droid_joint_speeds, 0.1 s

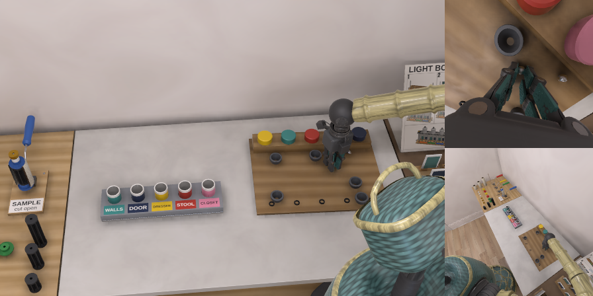R joints 136 64 30 118 -81 -66 -128, 617 -412 30, 0 1 -100, -19 -98 -1, 15. Torso joints 550. Base. Camera -207 633 1551, 54 -39 -75, -59 -81 0

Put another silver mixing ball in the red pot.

[0.12, -0.01, 0.01, 0.00, 0.09, -0.10, -0.02, 0.89, 0.001, 0.000, 0.000, 0.00]
